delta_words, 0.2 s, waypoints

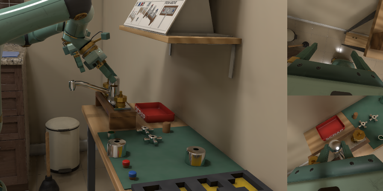R -100 244 1159, 67 74 -4, -5 -2 -100, 40. L -279 266 1476, 33 94 10, 29 0 -96, 110. Base. Camera 385, 1 25 97, 100 -4 0

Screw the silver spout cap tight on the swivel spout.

R down 2 away 2 tipaway 1 cw 30 close 10 L right 1 B500501500
